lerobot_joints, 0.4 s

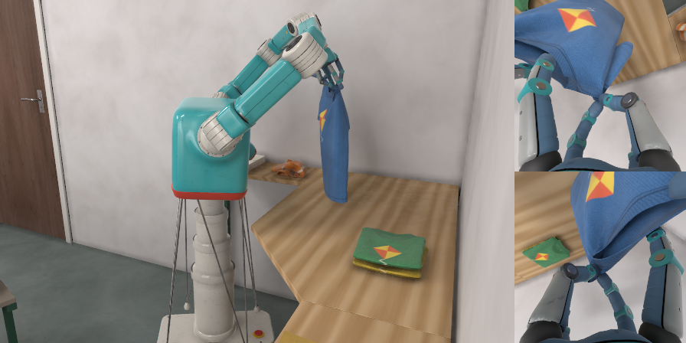R joints 131 47 -72 92 105 -103 79, 431 -87 447, 46 -7 -88, 88 -6 46, 0, tips 0 -9 122, 76 0 121, 0 3 119, -75 0 122. L joints 132 52 -72 93 -71 94 -130, 431 85 462, 46 -10 -88, -80 38 -46, 0, tips 0 8 121, 75 0 122, 0 -4 119, -83 0 119. Torso joints 366. Base. Camera 38 -1495 564, 9 96 -28, 100 -9 0
{"right_j1.pos": 131.2, "right_j2.pos": 46.8, "right_j3.pos": -72.2, "right_j4.pos": 91.6, "right_j5.pos": 104.5, "right_j6.pos": -102.6, "right_j7.pos": 78.9, "right_grip.pos": 0, "right_thumb_x.pos": 0.0, "right_thumb_y.pos": -9.2, "right_thumb_z.pos": 121.6, "right_index_x.pos": 75.8, "right_index_y.pos": 0.0, "right_index_z.pos": 121.5, "right_middle_x.pos": 0.0, "right_middle_y.pos": 3.3, "right_middle_z.pos": 118.8, "right_ring_x.pos": -75.1, "right_ring_y.pos": 0.0, "right_ring_z.pos": 121.7, "left_j1.pos": 131.7, "left_j2.pos": 51.9, "left_j3.pos": -72.3, "left_j4.pos": 92.6, "left_j5.pos": -71.3, "left_j6.pos": 94.4, "left_j7.pos": -130.1, "left_grip.pos": 0, "left_thumb_x.pos": 0.0, "left_thumb_y.pos": 7.6, "left_thumb_z.pos": 121.4, "left_index_x.pos": 75.2, "left_index_y.pos": 0.0, "left_index_z.pos": 121.8, "left_middle_x.pos": 0.0, "left_middle_y.pos": -3.7, "left_middle_z.pos": 119.0, "left_ring_x.pos": -83.0, "left_ring_y.pos": 0.0, "left_ring_z.pos": 118.8, "t1.pos": 366.4, "forward.pos": 0.0, "left.pos": 0.0, "turn_left.pos": 0.0}

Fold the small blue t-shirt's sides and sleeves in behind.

{"right_j1.pos": 131.2, "right_j2.pos": 46.7, "right_j3.pos": -72.2, "right_j4.pos": 91.6, "right_j5.pos": 104.5, "right_j6.pos": -102.6, "right_j7.pos": 78.9, "right_grip.pos": 0, "right_thumb_x.pos": 0.0, "right_thumb_y.pos": 13.8, "right_thumb_z.pos": 103.7, "right_index_x.pos": 75.0, "right_index_y.pos": 0.0, "right_index_z.pos": 121.6, "right_middle_x.pos": 0.0, "right_middle_y.pos": -23.3, "right_middle_z.pos": 94.9, "right_ring_x.pos": -75.9, "right_ring_y.pos": 0.0, "right_ring_z.pos": 121.5, "left_j1.pos": 131.7, "left_j2.pos": 52.1, "left_j3.pos": -72.3, "left_j4.pos": 92.7, "left_j5.pos": -71.3, "left_j6.pos": 94.4, "left_j7.pos": -130.1, "left_grip.pos": 0, "left_thumb_x.pos": 0.0, "left_thumb_y.pos": -14.2, "left_thumb_z.pos": 104.6, "left_index_x.pos": 75.1, "left_index_y.pos": 0.0, "left_index_z.pos": 121.9, "left_middle_x.pos": 0.0, "left_middle_y.pos": 22.9, "left_middle_z.pos": 95.2, "left_ring_x.pos": -84.6, "left_ring_y.pos": 0.0, "left_ring_z.pos": 117.4, "t1.pos": 366.5, "forward.pos": 22.6, "left.pos": 5.3, "turn_left.pos": -8.3}
